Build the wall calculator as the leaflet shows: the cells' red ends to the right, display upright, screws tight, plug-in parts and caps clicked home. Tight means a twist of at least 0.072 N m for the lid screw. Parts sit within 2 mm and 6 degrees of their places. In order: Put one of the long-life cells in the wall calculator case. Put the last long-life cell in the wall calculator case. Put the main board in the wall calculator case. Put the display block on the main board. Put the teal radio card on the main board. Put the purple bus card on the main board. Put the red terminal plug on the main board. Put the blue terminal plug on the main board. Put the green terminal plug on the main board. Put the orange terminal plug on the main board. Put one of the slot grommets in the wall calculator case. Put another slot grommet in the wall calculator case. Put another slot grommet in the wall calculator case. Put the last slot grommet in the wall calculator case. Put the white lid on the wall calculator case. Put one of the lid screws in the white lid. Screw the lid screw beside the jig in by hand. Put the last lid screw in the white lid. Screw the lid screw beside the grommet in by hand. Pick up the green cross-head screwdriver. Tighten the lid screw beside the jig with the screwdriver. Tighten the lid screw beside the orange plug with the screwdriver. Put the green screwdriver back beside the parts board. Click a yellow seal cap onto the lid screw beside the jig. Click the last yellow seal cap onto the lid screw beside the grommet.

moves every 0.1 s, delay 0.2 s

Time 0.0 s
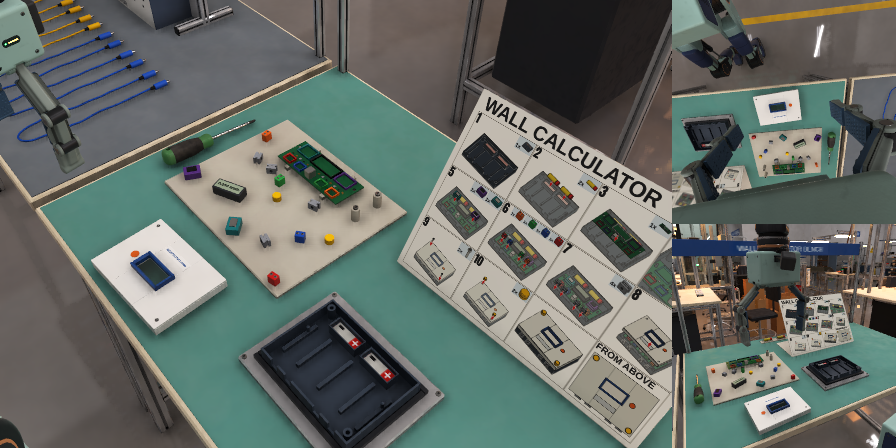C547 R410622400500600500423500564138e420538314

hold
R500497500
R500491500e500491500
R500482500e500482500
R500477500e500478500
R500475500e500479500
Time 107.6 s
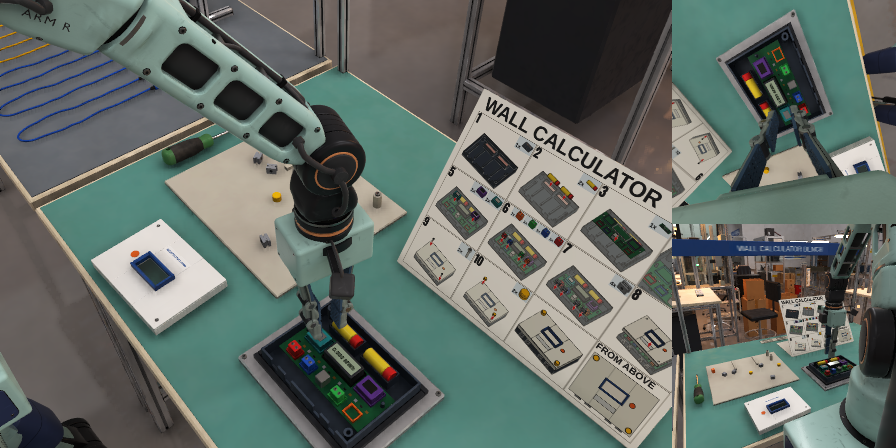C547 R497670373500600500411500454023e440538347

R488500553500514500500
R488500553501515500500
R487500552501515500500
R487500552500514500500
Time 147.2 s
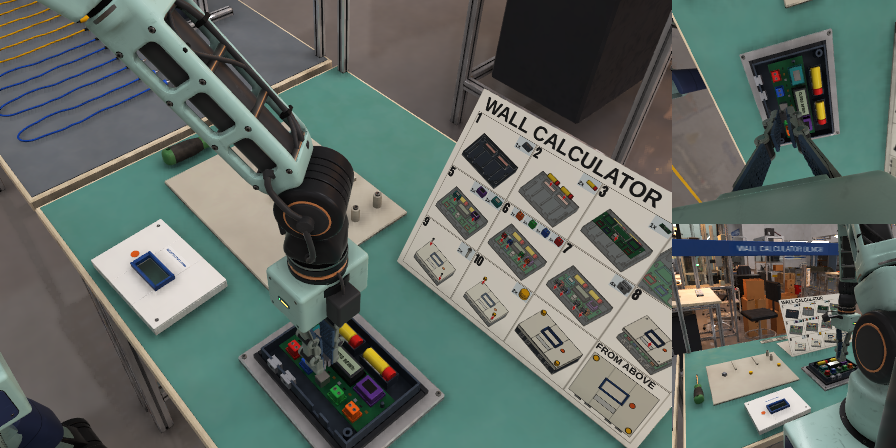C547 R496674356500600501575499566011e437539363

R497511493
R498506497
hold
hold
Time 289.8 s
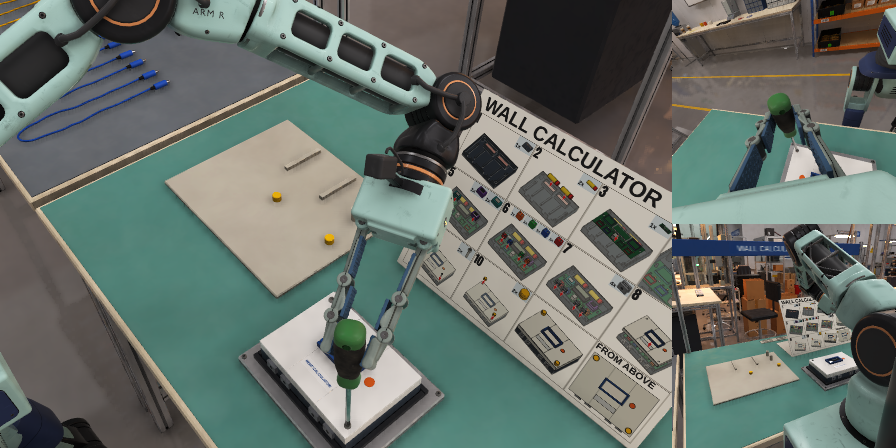C547 R505642343464548420409499541032e452571391

R499495499
R500498500
hold
hold
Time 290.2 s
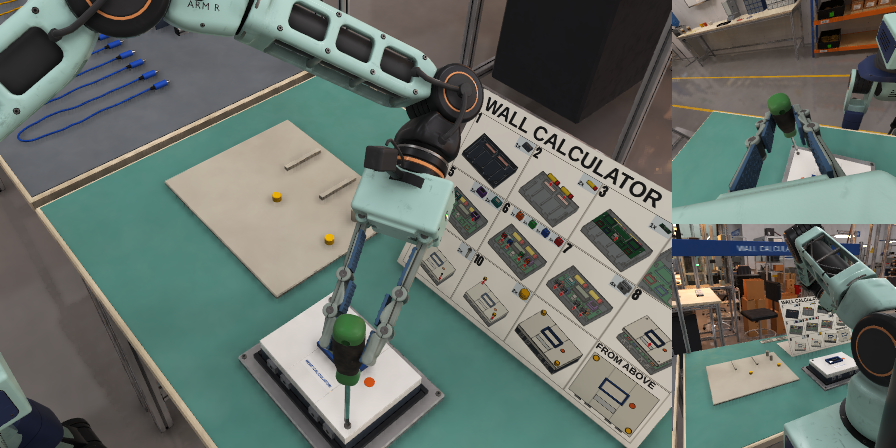C547 R505639342463548420409499541032e451569391

hold
R499493501501500499500e495495503
R498486504502500497500
R491479516505500494500
R484477528508501493500
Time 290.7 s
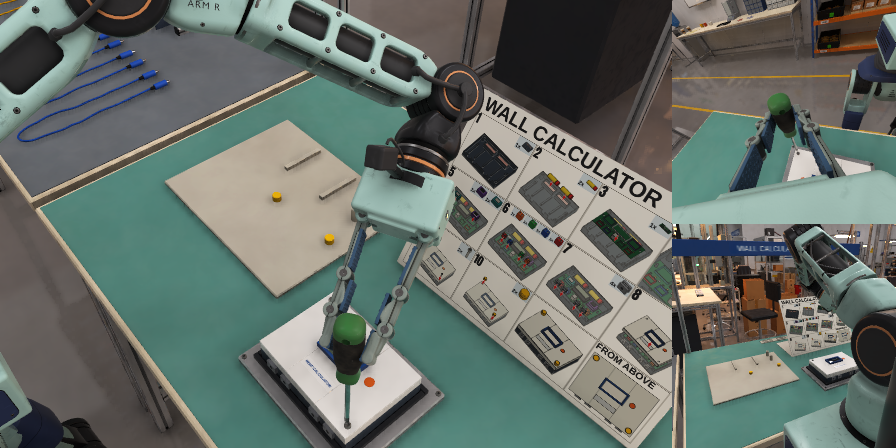C547 R505638342464548420409499541032e450569391

R478483539510501492500
R475493545510502491500
R474498547509502491500
R474499548510503491500
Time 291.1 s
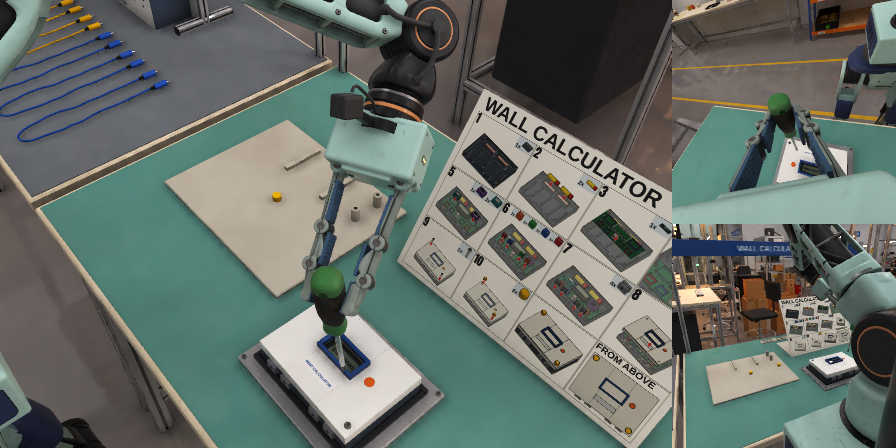C547 R499630353469560426409505542032e440556392

R474500548511503491500
R474501548511503491500
R474501548511502492500
R474500548511502492500e471485497
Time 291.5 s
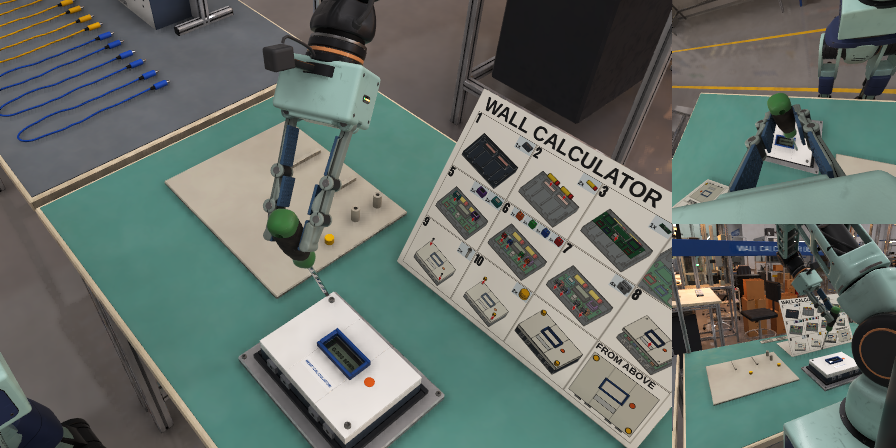C547 R488629374477574437412511546032e426545392

R474500548511503492500
R473500548511503492500
R474500548511503492500
R474500548512503491500
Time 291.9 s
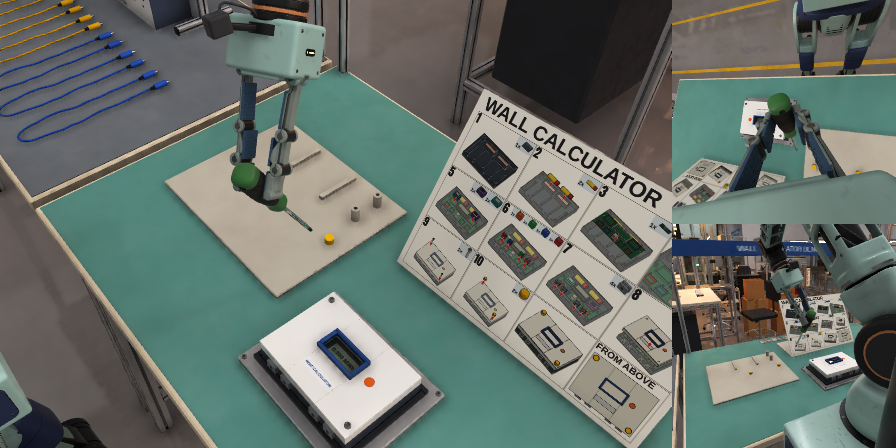C547 R476630395486586450415515551032e414538391

R474500548512503492500
R473500549512503492500
R474500548512503492500
R474500547511503493500
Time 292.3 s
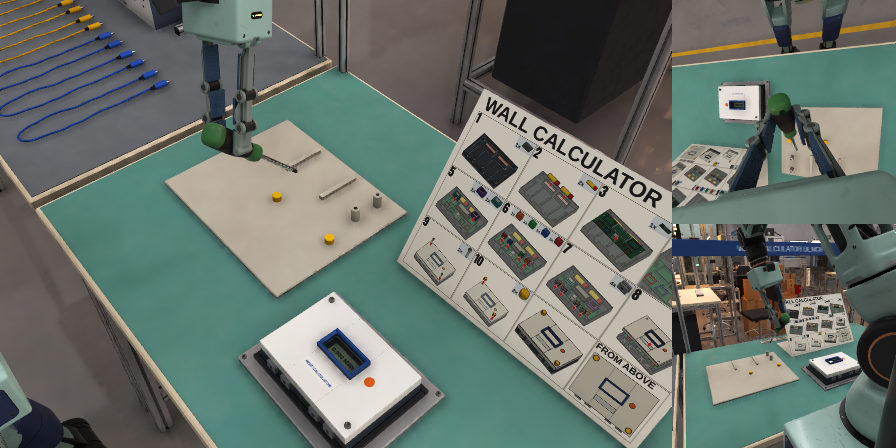C547 R464630415495594466420517557032e404533387

R474499548512503493500
R475499548512503493500e481497498
R474500548512503493500
R474500548512503493500
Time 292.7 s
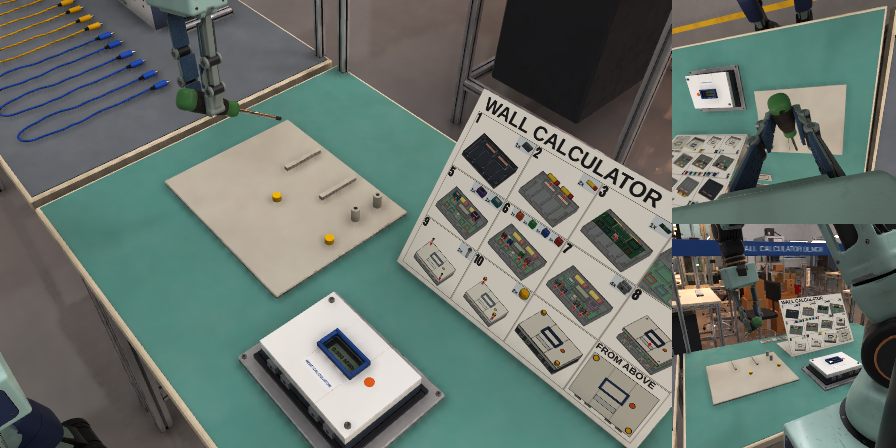C547 R453630436506598482424516563032e396531385

R474500548513502493500
R474501547513502493500
R475509544513503493500
R478520541513503493500
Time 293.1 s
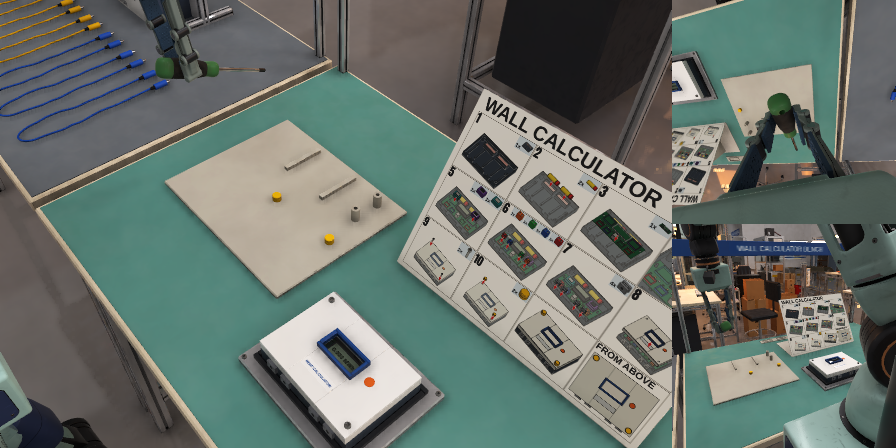C547 R442630457516599499429512569032e389531386

R484534532512503493500
R488545523512502494500
R492551515512502495500
R495553509510502495500
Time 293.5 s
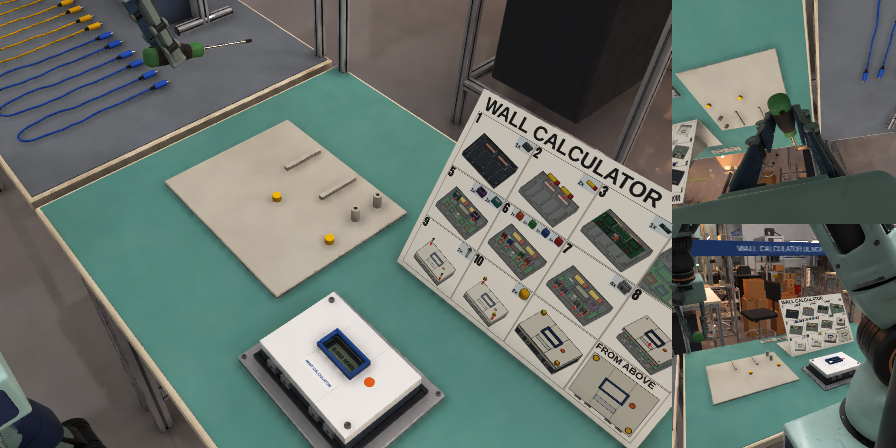C547 R432638475526595516433506574032e382533391

R498553506506501497500
R498553504
R500554502
R500553501
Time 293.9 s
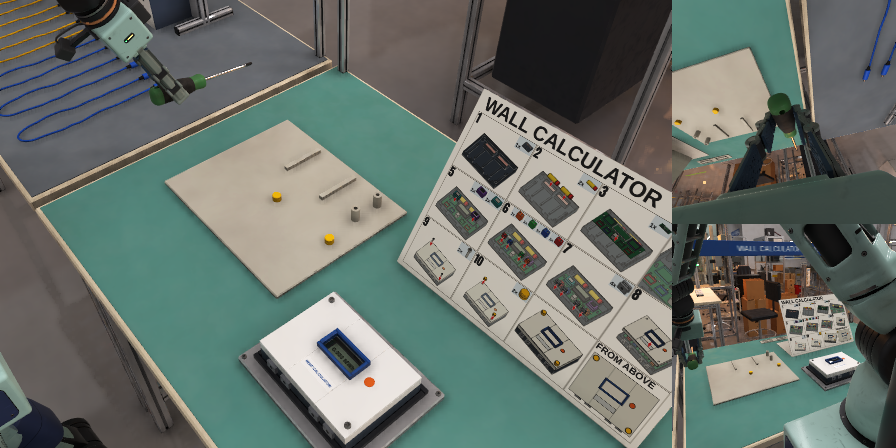C547 R429661480533590528435500576032e376541400

R500546500
R500539499
R501526499
R501516499
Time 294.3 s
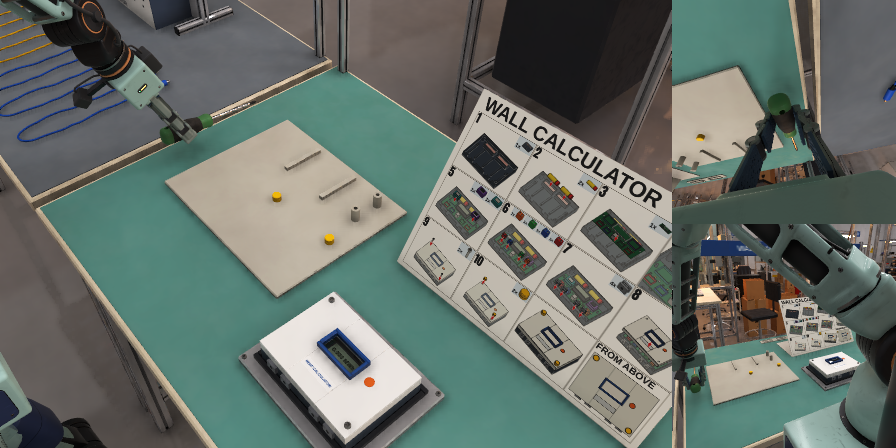C547 R428683481533590528435500576032e376553413

hold
hold
R500500500
hold
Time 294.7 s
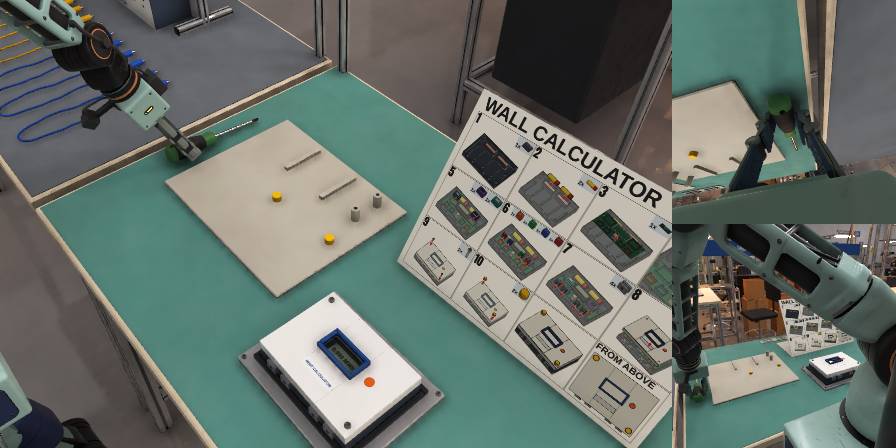C547 R429691481533590528435500576032e377558417

hold
hold
R499500500500500500519
hold
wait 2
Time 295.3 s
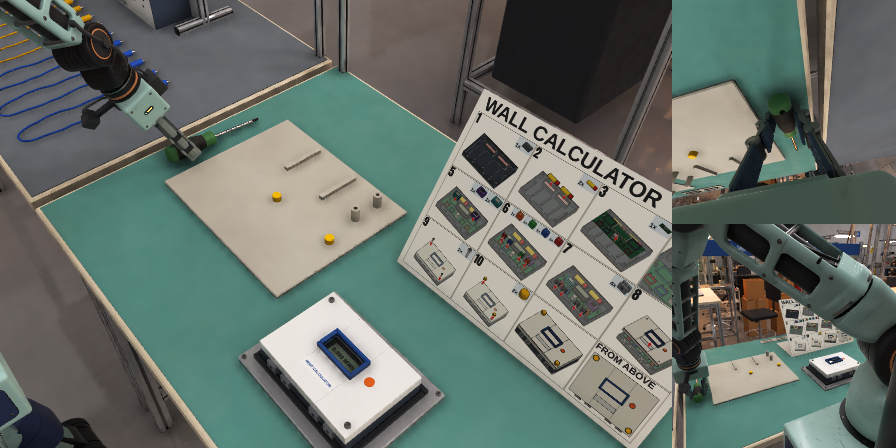C547 R428691481532590528435500576034e377558417

hold
hold
R500497499
R501490500
R502479499500500500476
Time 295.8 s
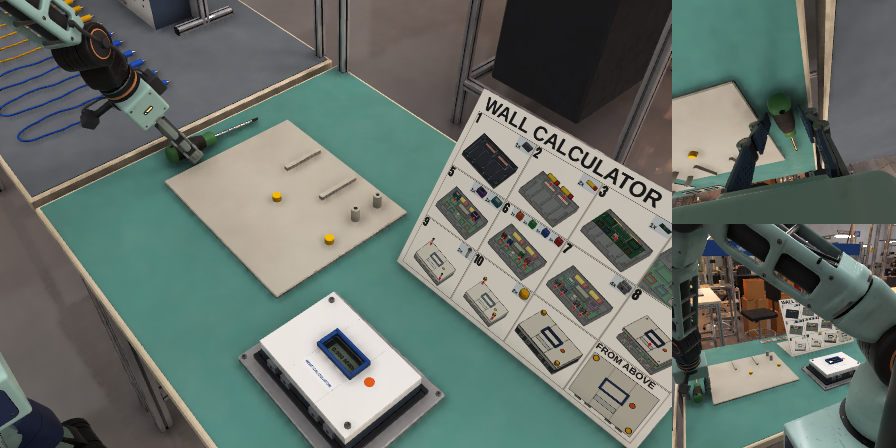C547 R428691481533590528435500576051e377558417

R505467497499501502500
R514467489497501504500
R530477479495501507500
R540489472493502509500
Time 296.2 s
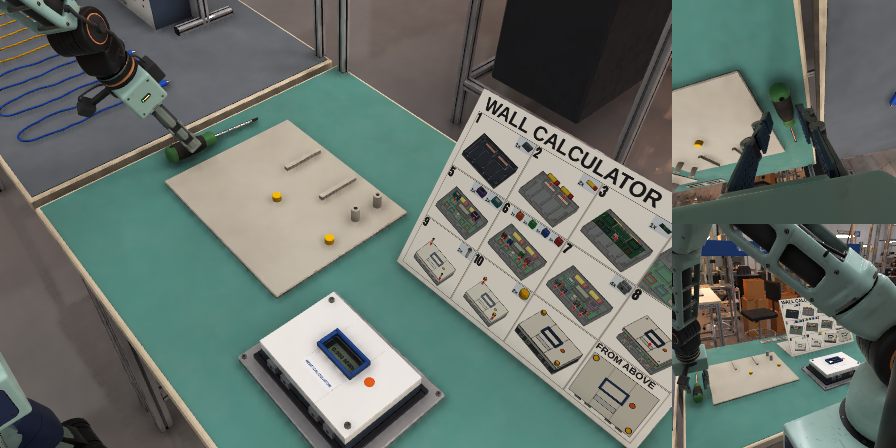C547 R429683480532591527436499577038e378552412

R544495471492503510500
R543499471493503510500e547499491
R544500470493503510500
R542501471493502510500
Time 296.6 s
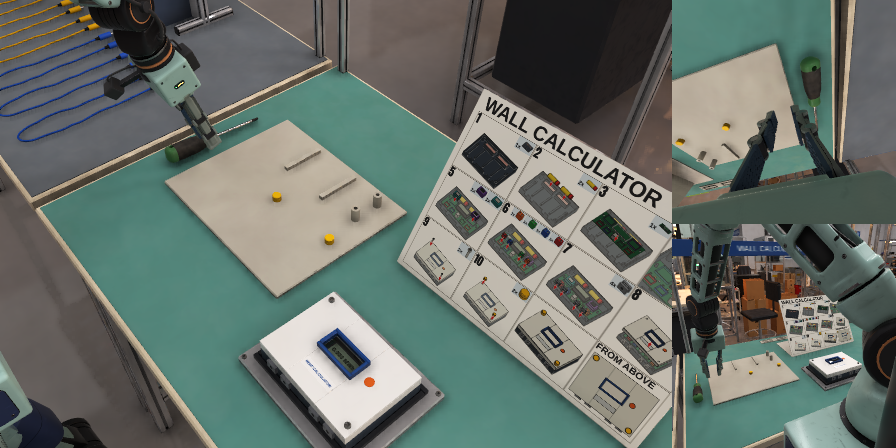C547 R444676470522596518438499578027e397545405

R542501471493502510500
R540501472493502509500
R535502476494502507500
R524504484496502505500
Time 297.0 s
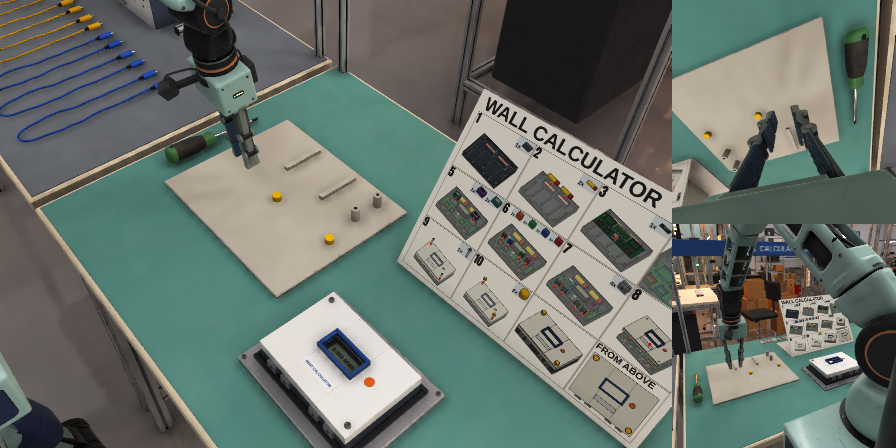C547 R463676457507599507441498581027e416548402

R512507491497501502500
R504507497
hold
R500500500500500500500
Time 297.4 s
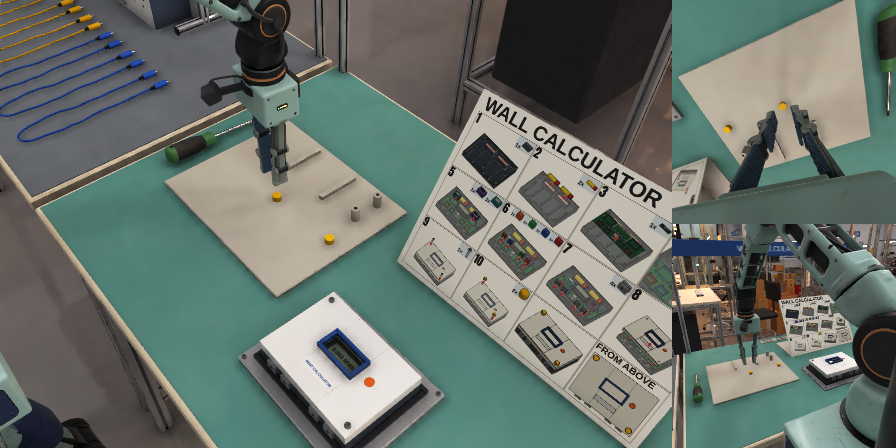C547 R474678450499600500443499582027e425553401

hold
R500500500
hold
hold
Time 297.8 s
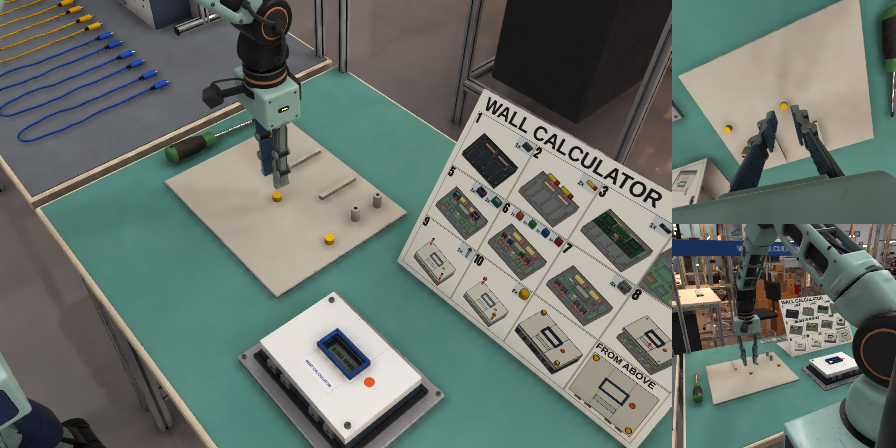C547 R474678450499600500443500582027e426553401

R500507500
R500515500
R500522500
R500524500
R500519500
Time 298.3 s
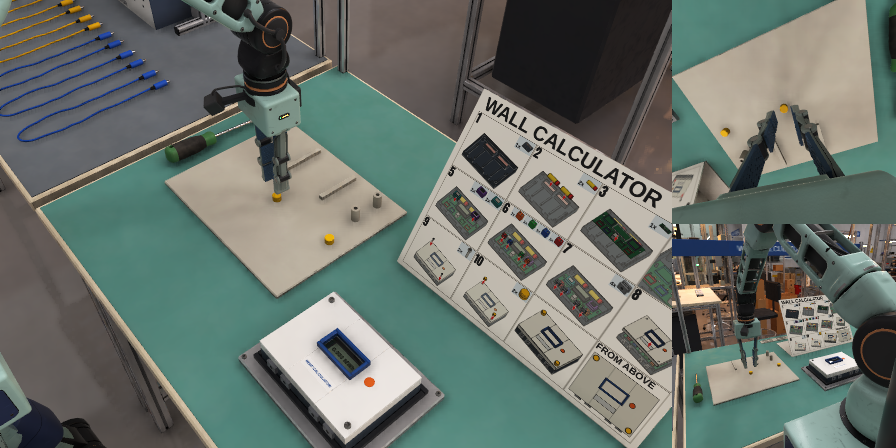C547 R474683450499600500443500582027e426555402

R500511500
R500505500
hold
hold
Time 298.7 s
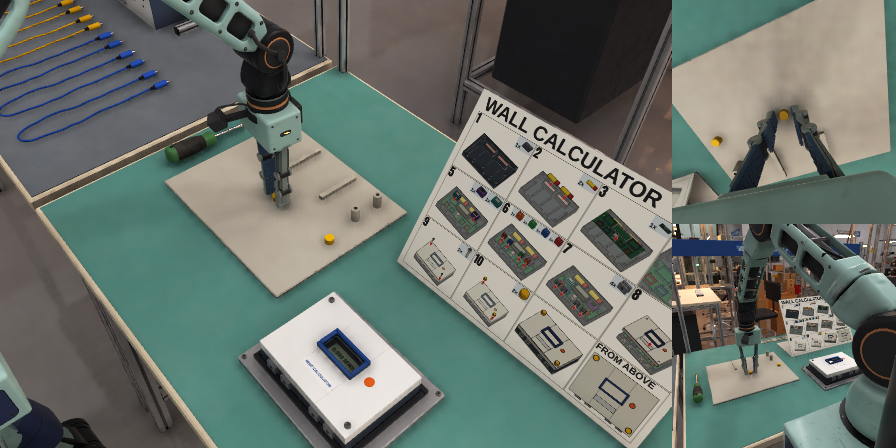C547 R474690450499600500443500582027e429559405

R499500499500500500480
hold
R500499500
hold
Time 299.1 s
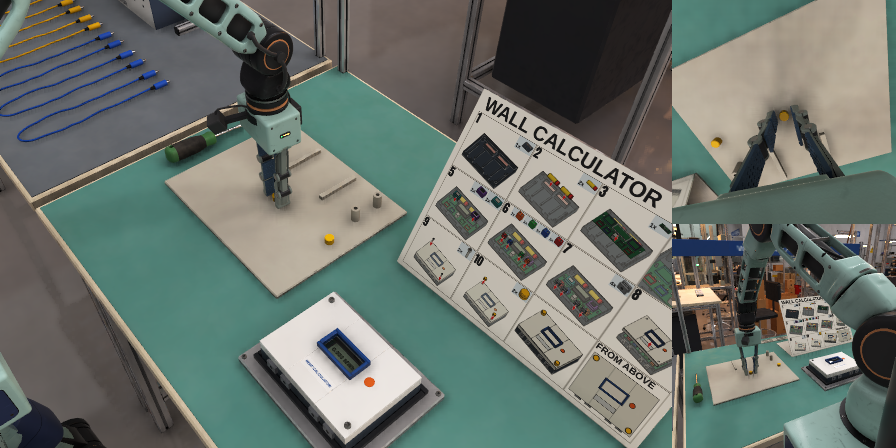C547 R474690449499600500443500582023e429559405

hold
hold
hold
hold
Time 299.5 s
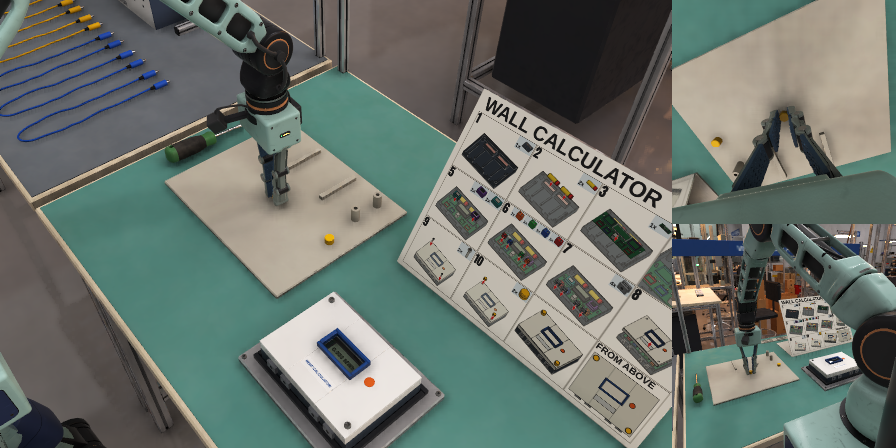C547 R474690450499600500443500582015e429559405

R500493500
R500484499
R502470496500499500500
R505460490
R511459478500498500500
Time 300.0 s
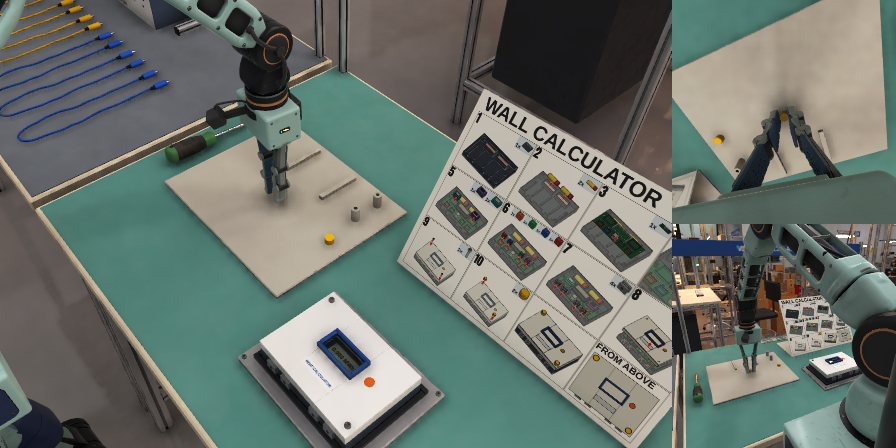C547 R474687449499600500443500582015e428557404

R516468466
R521480457500498501500
R523492453499498501500
R524499450499498500500
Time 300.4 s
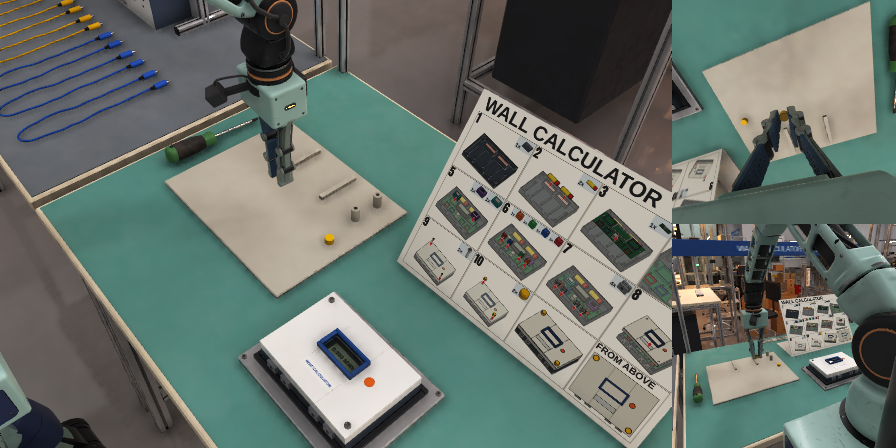C547 R478670441500600501441500581015e426547394

R524500451499498500500
R524500451500498500500
R523501451500498500500
R522502451499498500500
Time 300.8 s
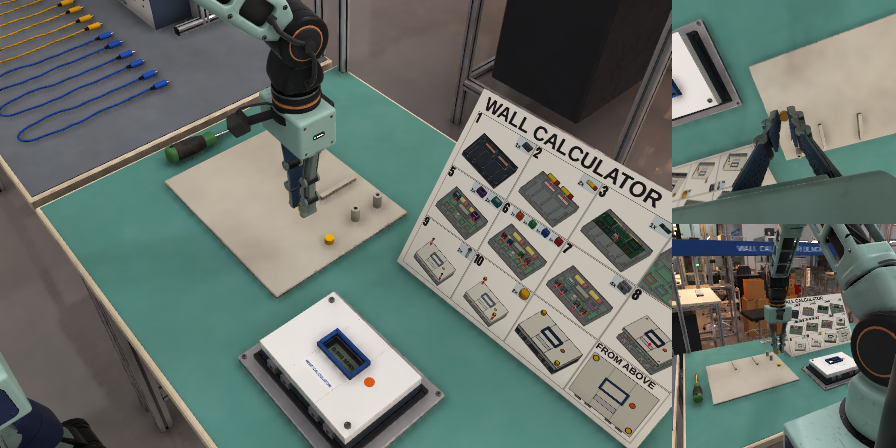C547 R489668419499600500438499579015e431543384

R521503451499498500500
R515508458
R509512465500499499500
R502513479
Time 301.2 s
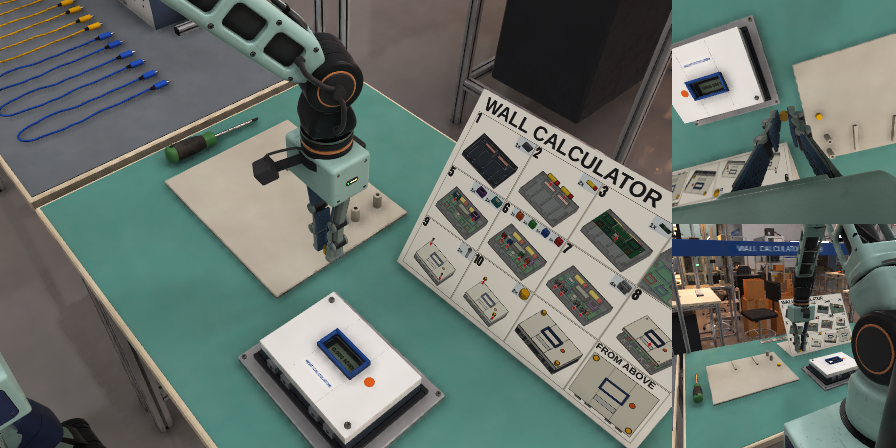C547 R498669399499600500436499577015e437542374

R497510491
R497506498499500500500
R499502500
hold
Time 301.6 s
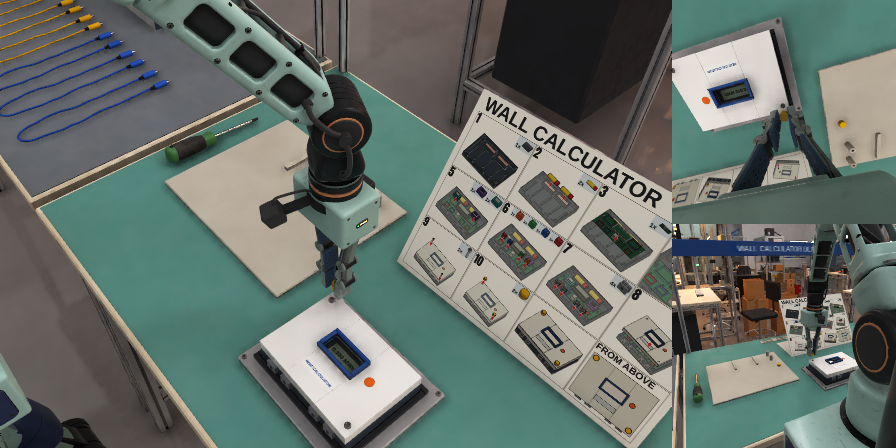C547 R500674388500600501435499576015e440542370

hold
hold
R498503498e500501503
R497507497e501502503
R496509497500501500500e502503501
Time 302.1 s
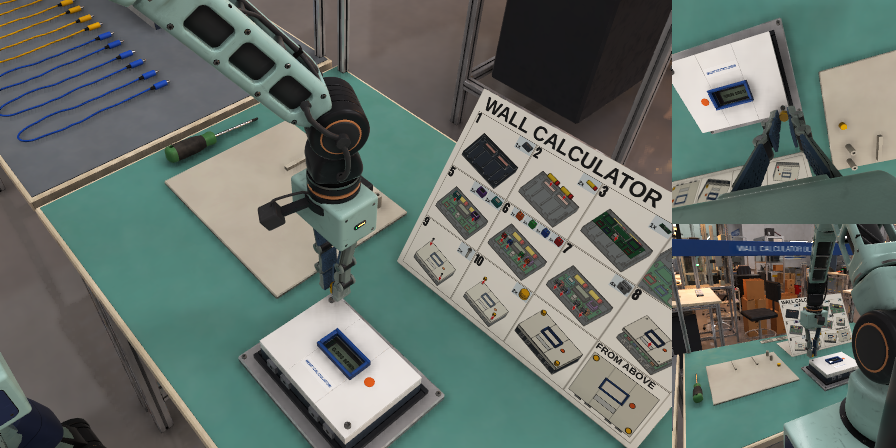C547 R500675388500600500435500576015e440543371

R497509497e503503501
R499507499
R500506500
R500505500
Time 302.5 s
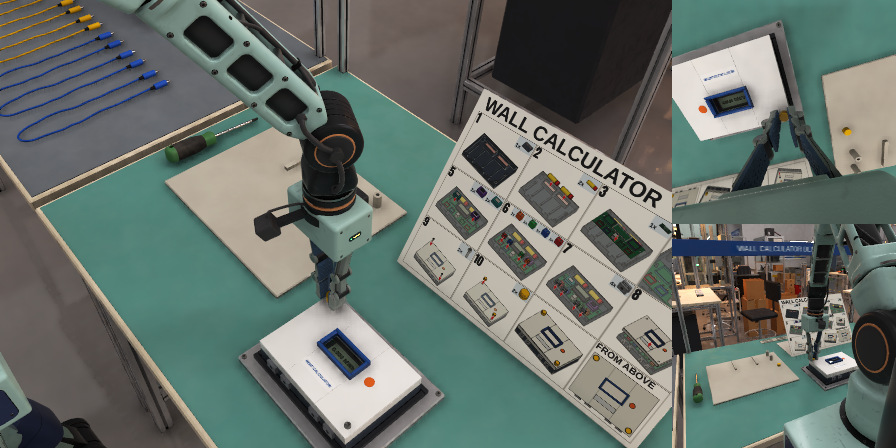C547 R498678387500600500436500577015e440544372

R500507500
hold
hold
R499506500500500501500
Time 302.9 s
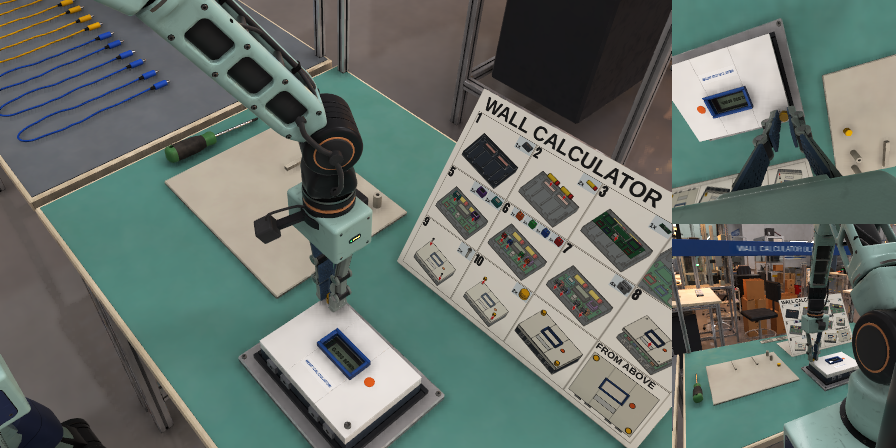C547 R498679387500600500436500577015e441544372

hold
hold
R500502500
R500498500
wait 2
R500498500
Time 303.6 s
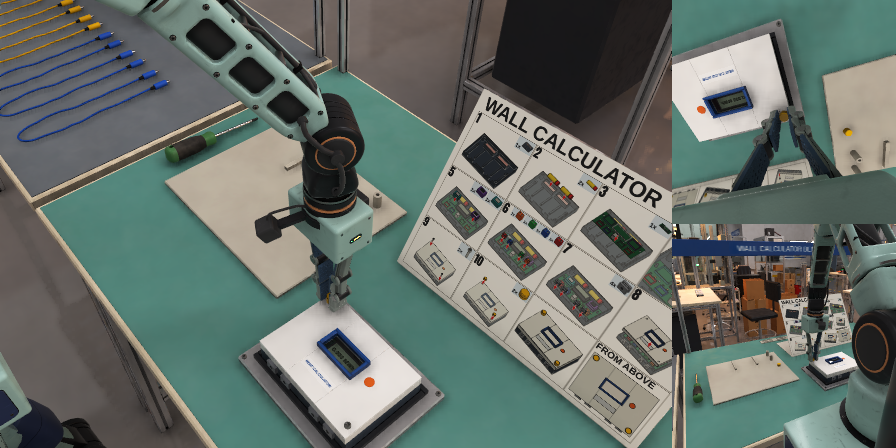C547 R498679387499600500436500577015e441544372

hold
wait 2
R500502500
R500505500
R500504500
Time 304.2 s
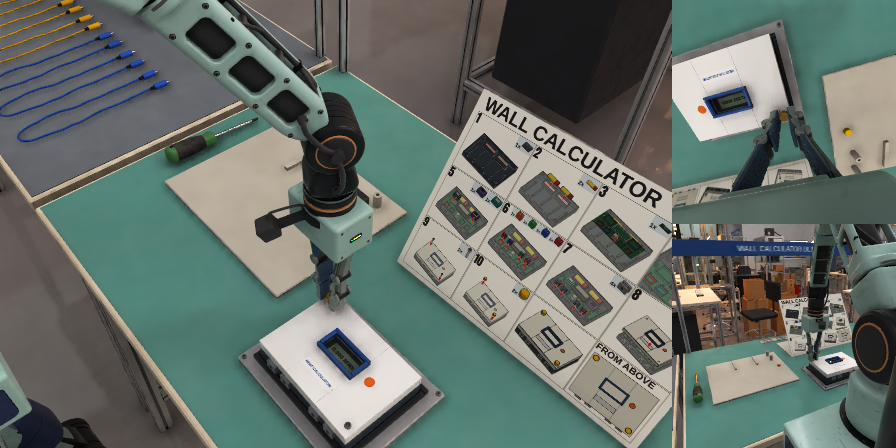C547 R498679387499600500436500577015e441544372

hold
R500502500
R500500500500500500514
R500500500500500500506
hold
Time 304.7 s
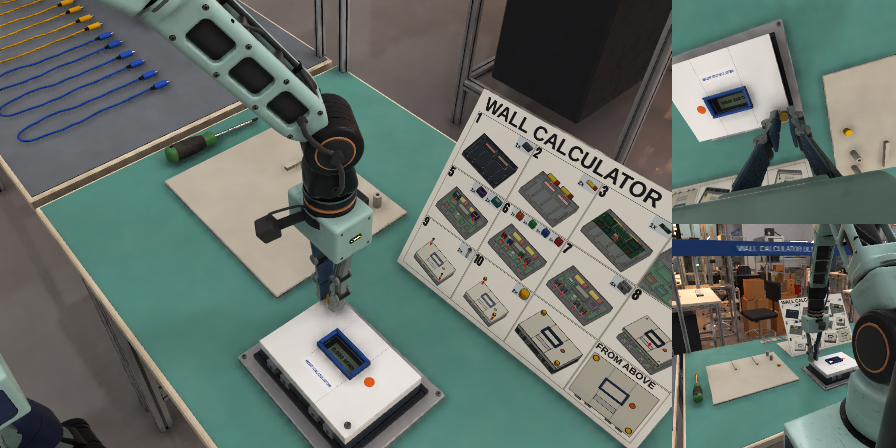C547 R498679387500600500436500577015e441544372

hold
R500499500
R500492500
R500485503500500500506
